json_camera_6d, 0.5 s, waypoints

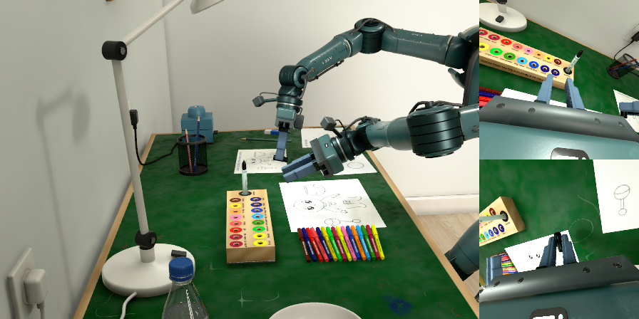R 105 -10 1595, -17 98 2, 12 0 99, 12. L 113 32 1406, -89 43 17, -6 -46 88, 24. Base. Camera 594, -4 -94 -33
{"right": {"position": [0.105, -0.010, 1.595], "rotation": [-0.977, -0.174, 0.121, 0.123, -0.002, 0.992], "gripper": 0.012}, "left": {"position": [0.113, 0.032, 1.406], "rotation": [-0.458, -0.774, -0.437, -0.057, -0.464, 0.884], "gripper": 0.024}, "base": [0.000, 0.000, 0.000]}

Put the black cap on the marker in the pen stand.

{"right": {"position": [0.075, -0.027, 1.531], "rotation": [-0.804, -0.535, -0.261, -0.422, 0.204, 0.883], "gripper": 0.000}, "left": {"position": [0.197, 0.051, 1.383], "rotation": [-0.454, -0.518, -0.725, -0.676, -0.330, 0.659], "gripper": 0.024}, "base": [0.000, 0.000, 0.000]}
